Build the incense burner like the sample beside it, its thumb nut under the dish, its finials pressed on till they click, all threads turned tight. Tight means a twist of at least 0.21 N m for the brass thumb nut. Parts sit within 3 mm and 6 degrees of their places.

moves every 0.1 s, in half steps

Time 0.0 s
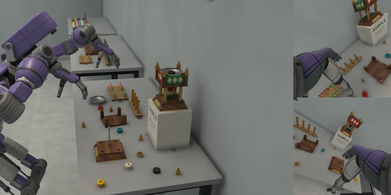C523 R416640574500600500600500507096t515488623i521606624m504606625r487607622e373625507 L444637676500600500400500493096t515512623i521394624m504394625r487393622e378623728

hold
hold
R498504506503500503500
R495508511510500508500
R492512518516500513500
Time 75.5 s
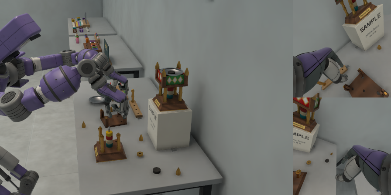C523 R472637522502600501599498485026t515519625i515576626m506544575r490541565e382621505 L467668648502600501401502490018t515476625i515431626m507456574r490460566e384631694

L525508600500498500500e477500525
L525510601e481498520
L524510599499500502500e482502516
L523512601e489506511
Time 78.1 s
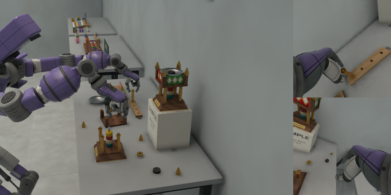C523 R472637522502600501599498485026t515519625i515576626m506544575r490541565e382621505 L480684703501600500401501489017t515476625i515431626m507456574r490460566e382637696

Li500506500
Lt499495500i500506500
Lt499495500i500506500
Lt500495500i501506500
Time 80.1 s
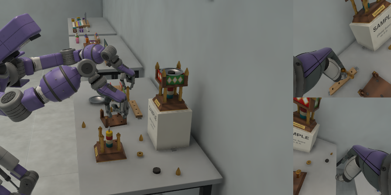C523 R472637522502600501599498485026t515519625i515576626m506544575r490541565e382621505 L475662655500600501400500494006t515469624i516440625m507456563r490457556e386628691

L490498400498504499500
L489500398
L489504398499504502500
L490504396e530496450
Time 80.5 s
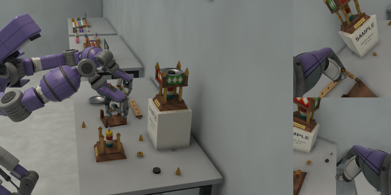C523 R472637522502600501599498485026t515519625i515576626m506544575r490541565e382621505 L472662633500600500400500496007t515469624i516440625m507455563r490457556e393628682

L489506398500502500500e529494447
L490508396500504500500e529492441
L489512398
L489514398500504500500
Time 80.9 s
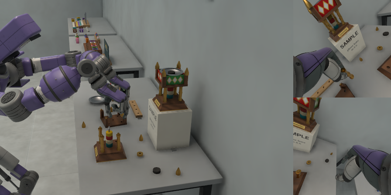C523 R472637522502600501599498485026t515519625i515576626m506544575r490541565e382621505 L470664611500600500400500498007t515469624i516440625m507455563r490457556e399626669

L489516398
L490516400498502499500
L489518402498504499500e515502428
L489522407e511502428
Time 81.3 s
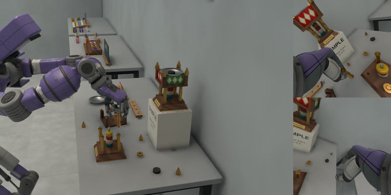C523 R472637522502600501599498485026t515519625i515576626m506544575r490541565e382621505 L467667588500600500400500501006t515469624i516440625m507455563r490457556e403628653

L491524418501502498500e507506431
L494524443
L497518466
L499510487
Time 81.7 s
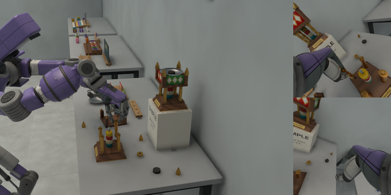C523 R472637522502600501599498485026t515519625i515576626m506544575r490541565e382621505 L466672575500600500400500501006t515469624i516440625m507455563r490457556e404629642

hold
hold
L500500500
L500504500
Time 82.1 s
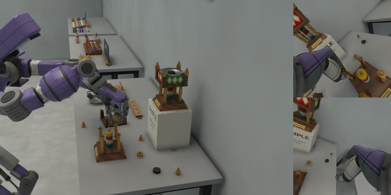C523 R472637522502600501599498485026t515519625i515576626m506544575r490541565e382621505 L466673574500600500400500502006t515469624i516440625m507455563r490457556e404630641

L500510500
L500512500502500501500
L500510500
L500508500
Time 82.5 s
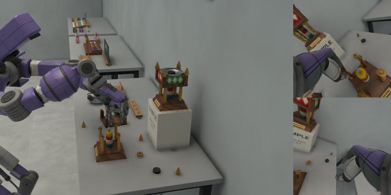C523 R472637522502600501599498485026t515519625i515576626m506544575r490541565e382621505 L466675574500600501400500502006t515469624i516440625m507455563r490457556e404631641

L500508500
L500508500
L500510500
L500510500
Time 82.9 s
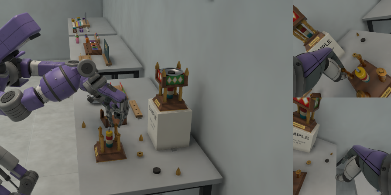C523 R472637522502600501599498485026t515519625i515576626m506544575r490541565e382621505 L466677574500600501400500502006t515469624i516440625m507455563r490457556e404632641

L500510500
L500510500
hold
hold
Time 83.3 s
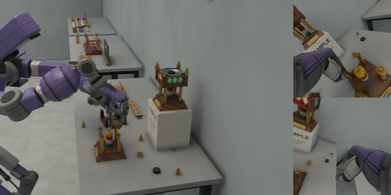C523 R472637522502600501599498485026t515519625i515576626m506544575r490541565e382621505 L466679574500600501400500502006t515469624i516440625m507455563r490457556e404633641

hold
Rt500504500i501495500 Lt501487496i502511496
R499500502t500505499i501493499m500500499 Lt500498500i500502500
R496506514500498500500t500502500i500497500m500500499 Lt500501500i500499500
R492514529502496501500t500504499i500495499 Lt500502500i500499500
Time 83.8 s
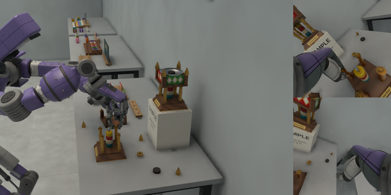C523 R472638523502600501599498486019t515523624i516571625m506544574r490541565e382621504 L466679574500600501400500502009t515470625i515439626m507455563r490457556e404633641

R487526551502492501500t501510498i501489498m500500498r500500498 L500498500i500499499
R483532571503490499500t500502500i500497500m500500501r500500501 L498498504t500502500i500498500
R480538583504488500500t499497501i499504501 L499498517499498502500t500506500i500492500m500501503r500501503
R479540587506486500500 L498498536497496501500m500502504r500501505
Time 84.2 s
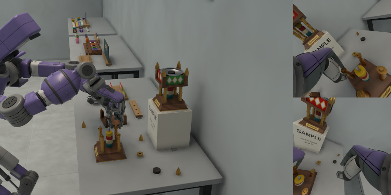C523 R469644537502600503600498493014t516526624i516567625m506543574r490541566e383626504 L466679576500600501400500501014t515473625i515435625m507455564r490457557e404633642

R479542591506486502500 L497500564496492500500t500503500m499502507r500501505e499498560
R478544593504486502500t500499500e509522515 L496500587496488500500m499501507r500501505e492500581
R477542590504486502500e510520517 L497500601494486500500m500499506r500501504e484504591
R478538588504486500500e510524522 L496500602494486500500r500502504e478504588
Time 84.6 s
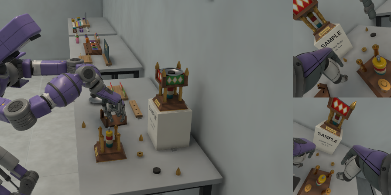C523 R464654558501600506600499504018t515523624i515570626m506544574r490541566e385632508 L465678593500600497400500493018t515477625i515430625m506457572r490459563e402633659

R478544588506488500500e513526527 L495504604494486500500e474506587
R478544588506488502500 L494502606494486500500m500500501e466504586
R478542588504486502500 L494504606494486500500e461504581
R479542591504486502500 L496504609494486500500
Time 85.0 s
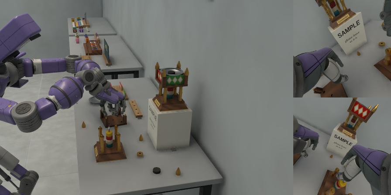C523 R459663577500600510599499513018t515523624i515570626m506544574r490541566e388637514 L464679616502600492402500482019t515477625i515430625m507456574r490460566e395634678

R480542589504486502500 L494506606494486500500
R480542589504486502500 L494506606494486500500
R477542590506486502500 L496508607494486500500
R477542590504486502500 L495510604494486500500e448500556
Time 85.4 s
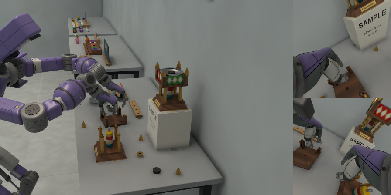C523 R455672597497599512597500524018t515523624i515570626m506544574r490541566e391643524 L463680639503599487404500472019t515477625i515430625m507457574r490460566e385637693

R479544591504486500500 L495514600494486498500e451496549
R481542587504488500500 L496516587496488498500
R481538581504488502500 L496520561498492499500
R482534573504490502500e503512549 L498518536498496499500
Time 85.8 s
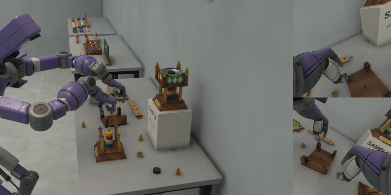C523 R450681617495599515594500533018t515523624i515570626m506544574r490541566e392648537 L462684658506599484407500464019t515477625i515430625m507457574r490460566e375637702

R486526555504492502500 L499512517
R492516534502494501500
R496508516
hold
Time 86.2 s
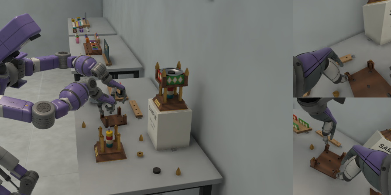C523 R448685625494599516593500538018t515523624i515570626m506544574r490541566e392649543 L462685660506598484407500463019t515477625i515430625m507457574r490460566e374637703

R500500500
hold
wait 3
R499500497
hold
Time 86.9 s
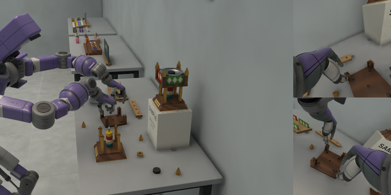C523 R448685625494599516593500537018t515523624i515570626m506544574r490541566e392650543 L462685660506599484407500463019t515477625i515430625m507457574r490460566e374637703

hold
hold
R499512502 L498512499
R499526502 L498526499
R499538502 L498538499
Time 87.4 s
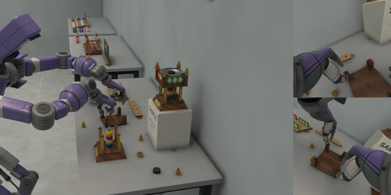C523 R448688625493599516593500538018t515523624i515570626m506544574r490541566e392651543 L462688660506599484407500463019t515477625i515430625m507457574r490460566e374638703

R500542500 L498542499
R498538499 L498538499
R498528499 L500528500
R500514500 L500514500
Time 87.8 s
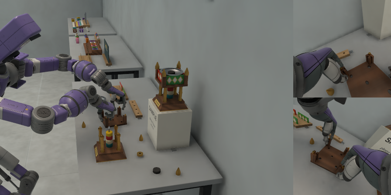C523 R447696625494599516593500537018t515523624i515570626m506544574r490541566e391655543 L462696660506599484407499463019t515477625i515430625m507457574r490460566e374641702

hold
hold
hold
Rt500505500i500494500 Lt500494500i500505500
L502502501
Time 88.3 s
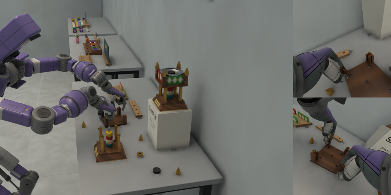C523 R448697625494599516593500537016t515524624i515569626m506544574r490541566e391656543 L462696660506599484407500463017t515475625i515431625m507457574r490460566e374641702

Rt500505500i500494500 Lt500495500i500505500
Rt500504500i500494500 L500500500500498500500t500495500i500505500
Rt500504500i501494500 Lt500496500i500505500
Rt500504500i500497499 Lt500495500i500505500
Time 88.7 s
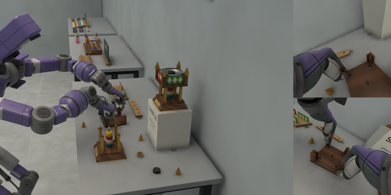C523 R448697625494599516593500537007t515531624i516561626m506544574r490541566e391656543 L462697660506598484407500462007t515469625i516438626m507456574r490460566e374641702

Rt500501500i500500499 Lt499500500
Rt500507498i501490497m500500499r500500499 Lt500492497i501508497r500499499
Rt501515495i503482494m500500497r500500497 Lt501484494i502515494m500500497r500500497
R500498500t502521492i504477491 L500498500t503478492i504520492
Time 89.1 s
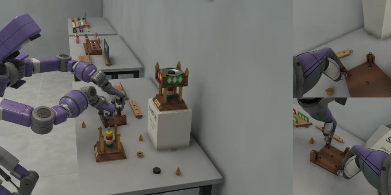C523 R448697625494599516593500537004t515532624i516559625m506544573r490541564e391656543 L462697660506599484407500462004t515467624i516440625m507456572r490460564e374641702

R498484495i504479492m500500497r500500497 L498484495501502498500t502479492m500500497r500500497
R495468487500502500500m500500497r500500497 L497468486m500500497r500500497
R486452470500506500500t501520493m500500497 L494452467500506500500t501480493m500500497r500500497
R480444455502510501500i501479491m500500497r500500497 L492442447499510502500t501481493m500500497r500500497
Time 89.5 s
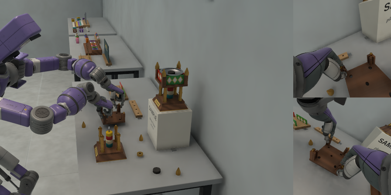C523 R446689621494599516594500534004t517532624i519559626m506544569r490541561e391654539 L461689655506599484406500465003t516466624i518439625m507456568r490460560e375640702

R478444445502510501500 L490444437500512500500
R475446440500512500500m500500497r500501497 L490446431500512500500m500500497r500499497
R474450437500512500500e494476443 L488452430500512500500e526480479
R473454435499512502500m500500497r500501498 L488452425500514500500m500500497
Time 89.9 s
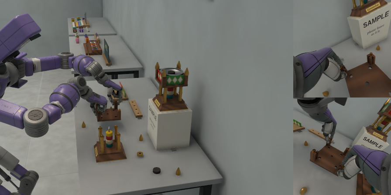C523 R440678608496598517597499526004t516532624i516558625m506544566r490542558e390650526 L458677640505599484404501474004t516466624i518439625m507456565r490459557e380636698

R471454434499512502500 L488454425500514500500m500499498r500499499
R472456432500514500500m500501498r500501498 L487456423499514502500
R472458432500514500500 L487458423499514502500
R472460432499512502500 L487460423500514500500t502481493m500499499r500499499e530480465
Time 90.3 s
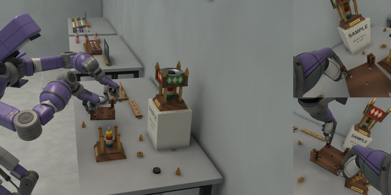C523 R434668593498598518599499516005t516532624i516558625m506545564r490543556e387647514 L455668623503599483401500484004t516466624i518439625m507455563r490458556e387633691

R472460432499514502500e479476448 L487462423498514499500e532478461
R472462432499514502500 L487464423498514499500e528480460
R471462429500514500500 L486464420500514500500
R472466432500514500500 L486466420500514500500
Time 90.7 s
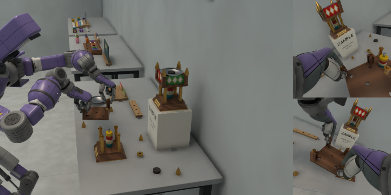C523 R427660578500598518600499505005t516532624i516558625m506545564r490543556e381642503 L452660606501599483400500494004t517466624i518439625m507454563r490457555e393629681

R473468430499514502500 L487468418500514500500
R471468429499514502500 L485468418499516502500
R470474431499514502500 L485474418499516502500
R473480435500514500500 L487480423498514499500e520480443
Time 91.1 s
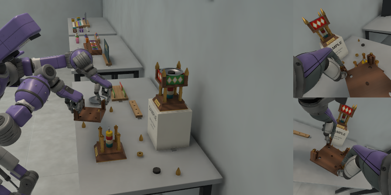C523 R421654563501598518600500494005t516532624i516558625m506545564r490543556e373639493 L449654588498599483400499506004t516466624i518439625m507454563r490457555e399626669

R480490448500510500500 L488490441498510499500
R488502467499506502500 L492502462500506500500
R494506484 L497508481500504500500
hold
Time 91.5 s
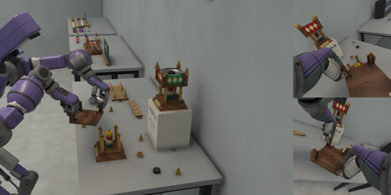C523 R419654557501598517600500490005t516532624i516558625m506545564r490543556e367639487 L447654580498599483400500510004t517466624i518439625m507454563r490457555e401624662

R500500500500500500500
hold
hold
B501497503
B503493507
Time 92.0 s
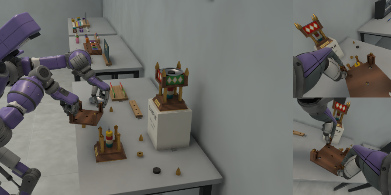C523 R419654557502598517600500490005t516532624i516558625m506545564r490543556e368639487 L447654581498598483400500510004t517466624i518439625m507454563r490457555e401624662

B505487512
B507482517
B509477521
B511474525
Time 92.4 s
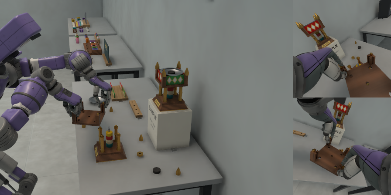C523 R423654555501598517600500495005t516532624i516558625m506545564r490543556e375639482 L450654580499598482400500505004t517466624i518439625m507454563r490457555e400624659

B512470528
B514468531
B515466533
Lt503481493i502521491 B515465533
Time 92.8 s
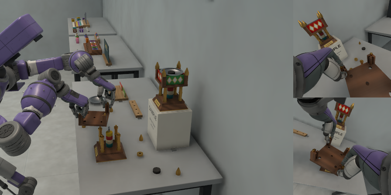C523 R431654552499598517600500505005t516532624i516558625m506545564r490543556e390639475 L456654580501598483400500495004t517466624i518439625m507454563r490457555e398624654

B514465533
B514465534
B514466532
B514468530
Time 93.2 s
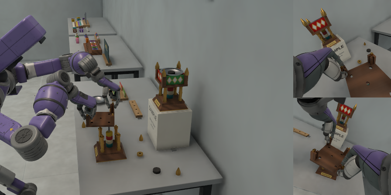C523 R439654549497598517599500515005t516532624i516558625m506545564r490543556e407639469 L462654580503598483401500485005t518466624i520440625m507454563r490457555e397624647

B512471528
B510474525
B509478521
B507483516
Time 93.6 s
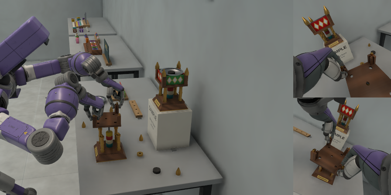C523 R446654548496598517597500522005t516532624i516558625m506545564r490543556e420639466 L466654580504598483403500478005t518466624i520440625m507454563r490457555e396624643

B505488512
B503493507
hold
hold
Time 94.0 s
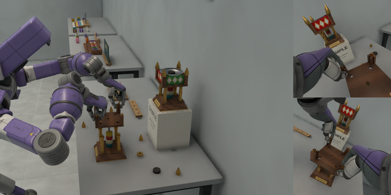C523 R449654548495598517597500525005t516532624i516558625m506545563r490543556e424639465 L468654580504598483403500475005t518466624i520440625m507454563r490457555e396624641

R498506499e502512501 L498506499e504512502
R500514496 L500514496
R500518496 L502518494
R502514496 L502512496
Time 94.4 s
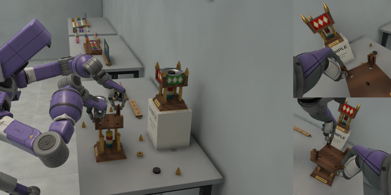C523 R448656547496598517597500525005t516532624i516558625m506545563r490543556e424641464 L468656580504598483403500476005t518466624i520440625m507454563r490457555e397626641

L499510497
R500502500
L500500500
Lt503481493
hold
R502504501498498499500 L499504502498500499500
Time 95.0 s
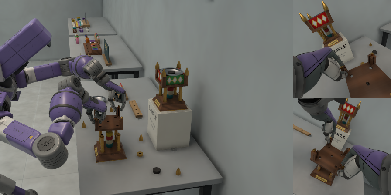C523 R448658547496598517597500525005t516532624i516558625m506545563r490543556e423642464 L468658579504598483403500475005t518466624i520440625m507454563r490457555e397627641

R504508500497496497500 L499508502497498497500
R504508500497496497500 L499512502497496497500
R504508500497496497500 L499512502497494497500
R504510500 L499510502
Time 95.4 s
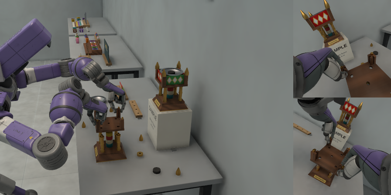C523 R450659547498599515596498527005t516532624i516558625m506545563r490543556e423642463 L468660580507598481404502473005t519467624i520440625m507454563r490457555e396629642

R502508501498498499500 L498508499
R500508500 L498508499
R500510500 L500508500
R500510500t500521492i503480492m500500499 L500510500
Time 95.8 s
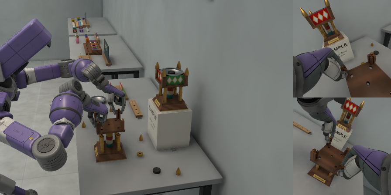C523 R450662547498599514596498528005t516532624i516558625m506545563r490543556e423643463 L468662580507598481404502472005t519467624i520440625m507454563r490457555e396630643

R500508500 L500508500
L500504500
L500500500498500499500
hold
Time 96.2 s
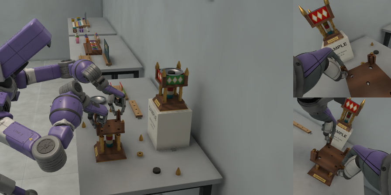C523 R450663547498599514596498528004t515532624i516559625m506545563r490543556e423644463 L468663580508598481404502472005t519467624i520440625m507454563r490457555e396631643

hold
R499502502 L500502500
R497506501 L498506499
R497510501500500500500 L499510497
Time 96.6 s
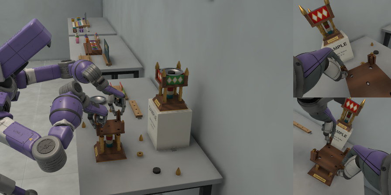C523 R450663547498599514596498528005t515532624i516559625m506545563r490543556e423644463 L467664580508598480404502472005t519467624i520440625m507454563r490457555e396632643

R498512499 L501512498
R500512500 L500512500500502500500
R500510500 L500510500
R500510500 L500510500t504481493
